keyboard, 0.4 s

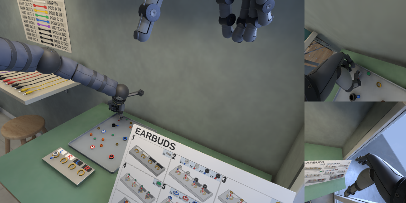R 47 36 235, 0 100 0, 93 0 37, 96, tips 15 -12 123, 21 106 124, 4 106 125, -13 107 122, -28 104 102. L -141 594 880, 0 100 0, 36 0 -93, 9, tips 18 -30 107, 18 -64 108, 6 -43 74, -10 -40 66, -22 -39 59. Base. Camera 618, 3 49 87, 100 -6 0

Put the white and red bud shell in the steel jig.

L> f15 s1
